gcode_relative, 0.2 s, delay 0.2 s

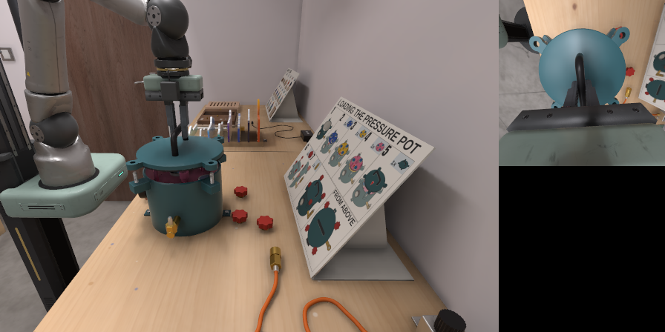R 459 -181 219, -1 0 -100, 100 1 -1, 14. Base. Camera 619 -741 396, 0 91 -42, 100 1 1

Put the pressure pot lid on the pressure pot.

G91 G1 X-0.6 Y0.8 Z-5.2 A0.0 B0.0 C-0.3 S0.0
